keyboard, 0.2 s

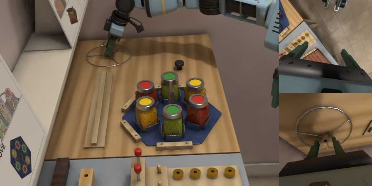R -171 775 1433, -41 91 1, -1 1 -100, 43. L 302 553 695, 0 100 0, 67 0 -74, 110. Base. Camera 805, -4 57 82, 100 6 0

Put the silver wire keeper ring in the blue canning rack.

R> f6
